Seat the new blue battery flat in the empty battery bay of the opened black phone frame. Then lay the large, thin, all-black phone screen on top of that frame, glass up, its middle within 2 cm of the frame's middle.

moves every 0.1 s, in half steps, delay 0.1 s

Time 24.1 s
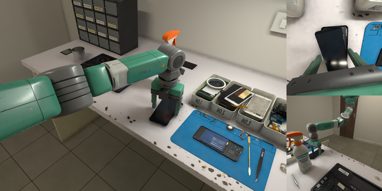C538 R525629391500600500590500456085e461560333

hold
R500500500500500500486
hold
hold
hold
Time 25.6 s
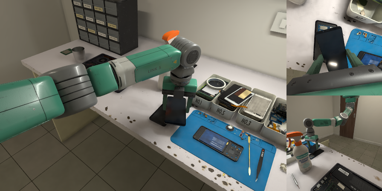C538 R535620381500600500599500489073e464560331

R578500428499428498500
R576500428500428500500
R577500430500428500500
R574502435500432500500
R563508442499442498500
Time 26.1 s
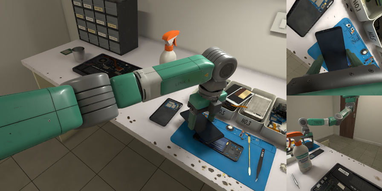C538 R554620363499600500587501549073e478561324

R548516454499454498500
R532528471499468498500
R519534485500482500500
R507532494
R501522498
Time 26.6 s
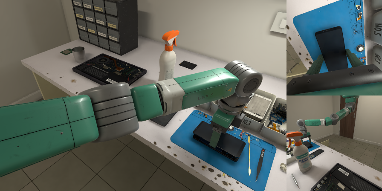C538 R565625353500600500564500577073e487561317

R500512500
R500506500
hold
hold
hold
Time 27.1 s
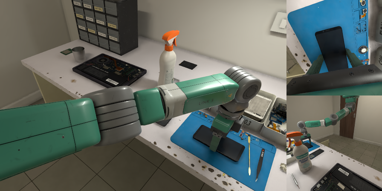C538 R566628353500600500564500577073e488562315

R501502502500498500513
R501498502500498500515
R500482500
R498460499502500499505e485492521
R490434494e472494528
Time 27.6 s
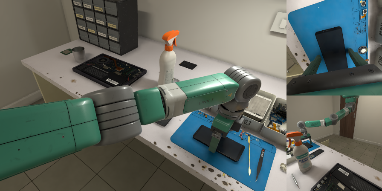C538 R566628353500600499563500578088e488562316

R480416487500500500506e463498533
R469410475
R461416471
R467440478
R479462485
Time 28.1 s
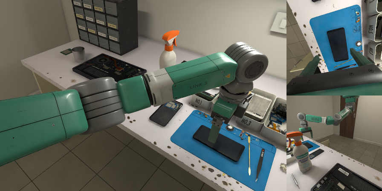C538 R560609349501600500563499577099e478562323

hold
R497496497
hold
hold
hold
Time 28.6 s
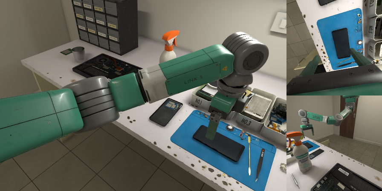C538 R558604347500600500563500578099e476563324

hold
hold
hold
hold
hold
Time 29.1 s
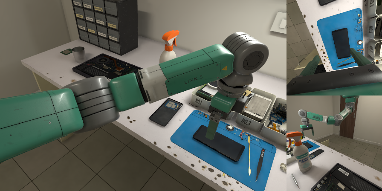C538 R558604347500600500563500578099e476563324

done
